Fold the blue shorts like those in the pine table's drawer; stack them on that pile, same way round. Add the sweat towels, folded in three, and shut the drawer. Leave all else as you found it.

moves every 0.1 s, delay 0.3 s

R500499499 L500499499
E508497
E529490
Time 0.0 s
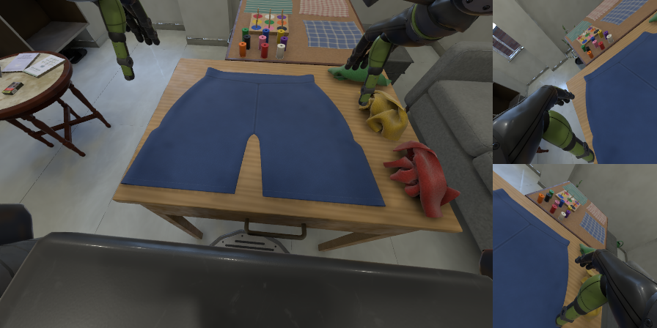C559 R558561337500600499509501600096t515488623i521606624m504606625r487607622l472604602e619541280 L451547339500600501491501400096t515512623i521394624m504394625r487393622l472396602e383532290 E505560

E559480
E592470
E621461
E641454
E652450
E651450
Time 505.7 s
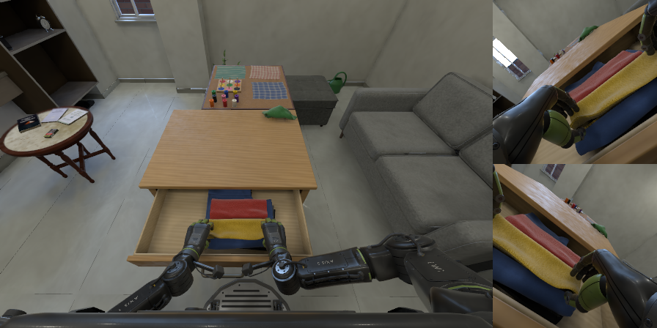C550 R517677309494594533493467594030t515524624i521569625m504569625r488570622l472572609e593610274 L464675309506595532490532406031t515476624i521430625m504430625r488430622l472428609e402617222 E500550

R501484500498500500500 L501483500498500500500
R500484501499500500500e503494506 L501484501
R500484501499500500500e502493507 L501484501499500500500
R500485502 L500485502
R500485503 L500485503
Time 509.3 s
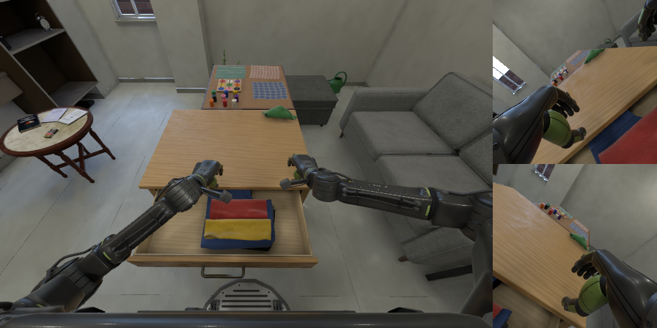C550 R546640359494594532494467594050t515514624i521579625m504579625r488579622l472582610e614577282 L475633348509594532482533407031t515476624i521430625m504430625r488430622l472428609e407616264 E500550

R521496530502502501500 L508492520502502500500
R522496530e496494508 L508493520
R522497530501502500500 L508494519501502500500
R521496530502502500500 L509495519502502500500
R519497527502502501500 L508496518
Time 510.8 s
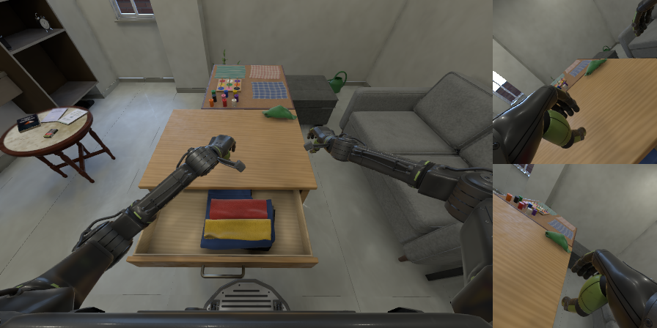C550 R570637392495593537501463593050t515514624i521579625m504579625r488579622l472582610e609574289 L484628370510593536476537410031t515476624i521430625m504430625r488430622l472428609e417611281 E500550

R498499498 L498499499
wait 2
R499498499
hold
L499498499
R499498499e499499502 Le500502502
Re500500502 Le499504503
Re501503501 Le499507504
Re502504501 Le500509505
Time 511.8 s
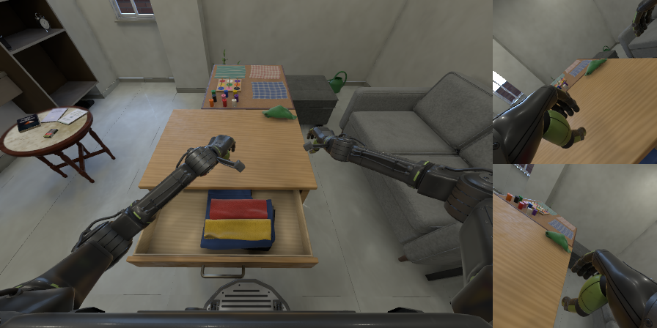C550 R569637392495593537501463593050t515514624i521579625m504579625r488579622l472582610e609573289 L484627370510593536476537410031t515476624i521430625m504430625r488430622l472428609e417611281 E500550

Re503506501 Le500510506
Re503507500 Le500511508
R500497499e503508500 Le500513508
Re503508500 Le500513509
Re503508500 Le501513509
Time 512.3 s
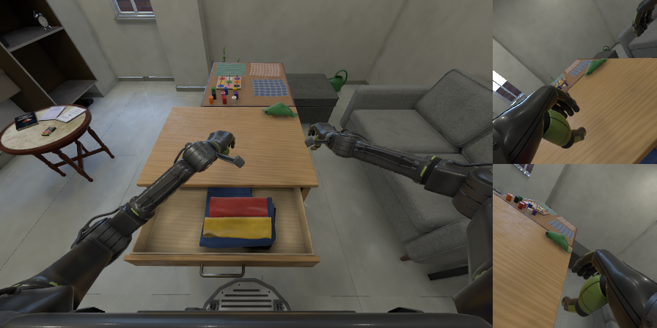C550 R569630392495593537501463593050t515514624i521579625m504579625r488579622l472582610e610569289 L484620370510593536476537410031t515476624i521430625m504430625r488430622l472428609e417609284 E500550

Re503509500 Le501513509
R499498498e502510500 Le501513509
R498499498e502509500 Le501512509
Re501508500 Le501511508
Re501508500 Le501509507
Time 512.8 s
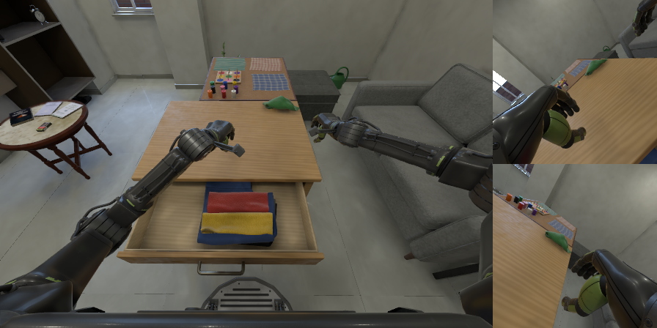C550 R569620392495593537501463593050t515514624i521579625m504579625r488579622l472582610e613563289 L484610370510593536476537410031t515476624i521430625m504430625r488430622l472428609e417606288 E500550

Re501507500 L499499500e501507505
R499499499e500505500 Le501506504
Re500504500 L499500499
hold
L499499499
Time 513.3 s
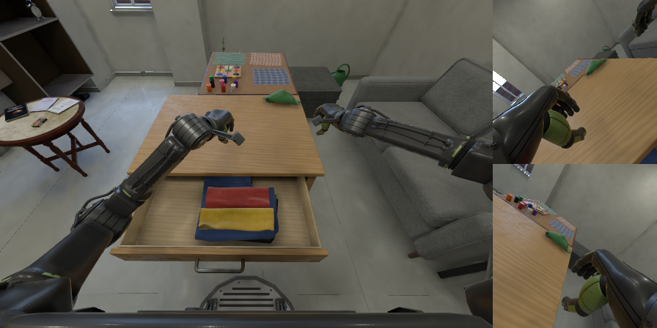C550 R569611392495593537501463593050t515514624i521579625m504579625r488579622l472582610e614559288 L484601370510593536476537410031t515476624i521430625m504430625r488430622l472428609e418602292 E500550

hold
hold
B501500500
B507500500
B517500499
B527500499
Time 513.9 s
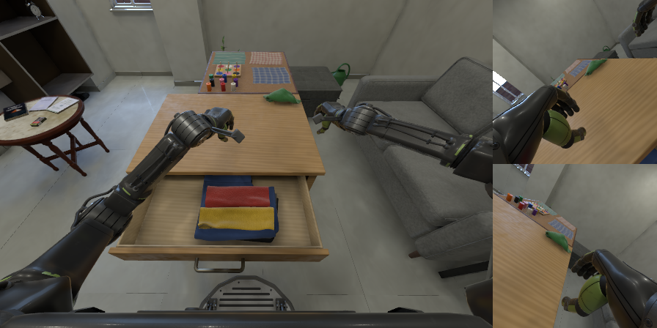C550 R569610392495593537501463593050t515514624i521579625m504579625r488579622l472582610e614558288 L484600370510593536476537410031t515476624i521430625m504430625r488430622l472428609e418602292 E500550

B535500499
B543500499
B549500499
B553500498
B555500498
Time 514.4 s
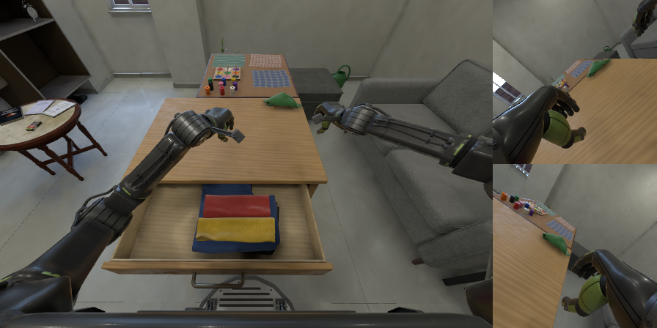C550 R569610392495593537501463593050t515514624i521579625m504579625r488579622l472582610e613558289 L484600371510593536476537410031t515476624i521430625m504430625r488430622l472428609e418602293 E500550

B556501498
B555501499
B551500499
B546500499
B540500498
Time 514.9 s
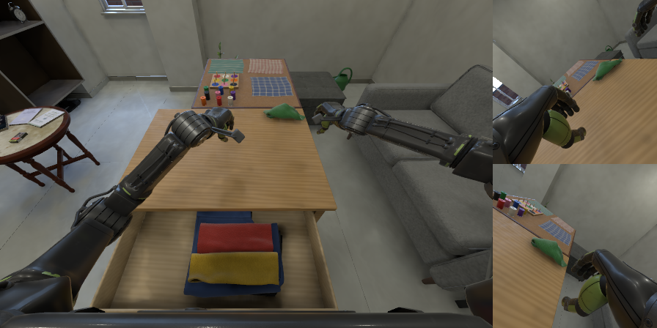C550 R569611392495593537501463593050t515514624i521579625m504579625r488579622l472582610e614558285 L484601370510593535476537410031t515476624i521430625m504430625r488430622l472428609e418601289 E500550

B532500498
R499498498 B523500499
B513500500
hold
hold
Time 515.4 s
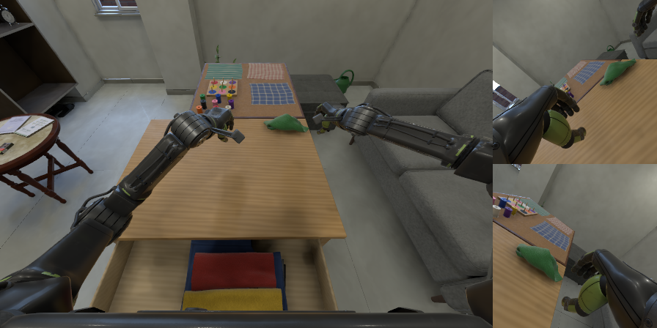C550 R569611391495593537501463593050t515514624i521579625m504579625r488579622l472582610e614558286 L484601369510593535476537410031t515476624i521430625m504430625r488430622l472428609e417601290 E500550

hold
hold
hold
hold
hold
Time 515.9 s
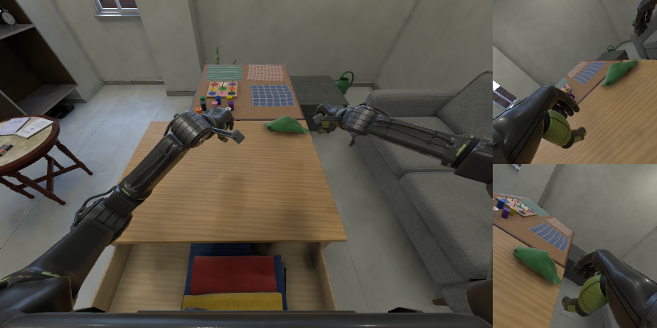C550 R569610392495593538501462593050t515514624i521579625m504579625r488579622l472582610e614558289 L484600370510593536476537410031t515476624i521430625m504430625r488430622l472428609e417602292 E500550

hold
hold
hold
B502500500
B511500501
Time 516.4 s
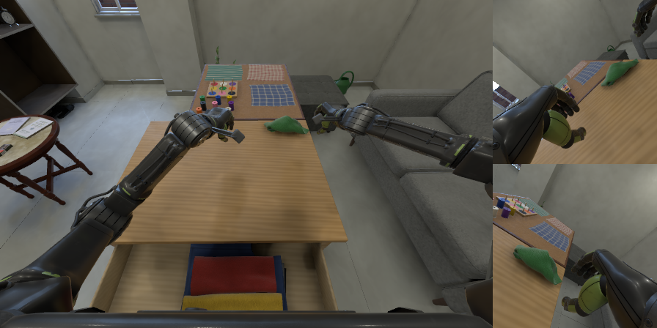C550 R569610392495593537501463593050t515514624i521579625m504579625r488579622l472582610e614558288 L484600370510593536476537410031t515476624i521430625m504430625r488430622l472428609e418602292 E500550

B521500502
B524500502
B517500501
hold
hold
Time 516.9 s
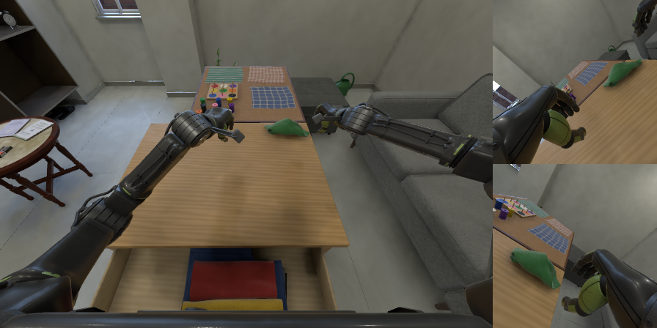C550 R569610392495593537501463593050t515514624i521579625m504579625r488579622l472582610e613558289 L484600370510593536476537410031t515476624i521430625m504430625r488430622l472428609e418602292 E500550

hold
hold
hold
hold
hold
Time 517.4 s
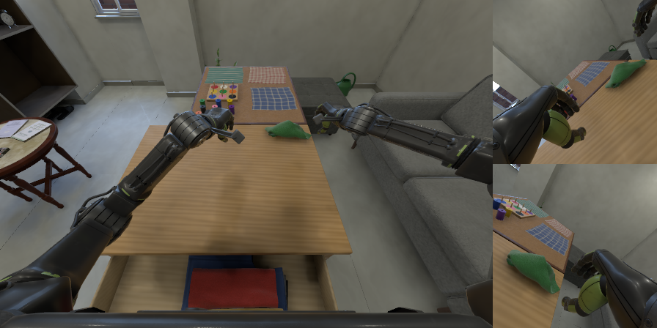C550 R569610392495592538501462593050t515514624i521579625m504579625r488579622l472582610e614558289 L484600370510593536476537410031t515476624i521430625m504430625r488430622l472428609e417602293 E500550

hold
hold
hold
R500503503t500495500i500505500m500505500r500506500l500504500
R501509508501499500500
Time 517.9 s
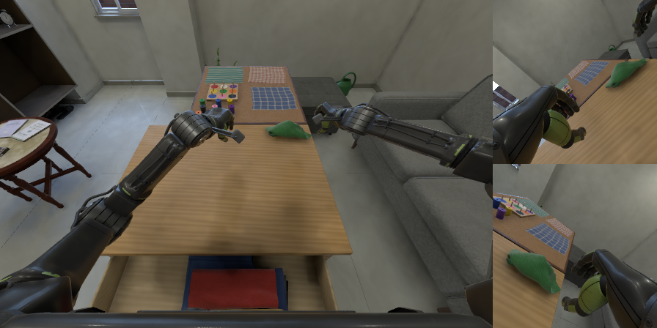C550 R569610392495593537501463593050t515514624i521579625m504579625r488579622l472582610e614558288 L484600370510593536476537410031t515476624i521430625m504430625r488430622l472428609e418602292 E500550

R502514513503498500500l500504500
R504517516504498500500
R504519517504498500500
R504519517503498500500
R503517515503498500500
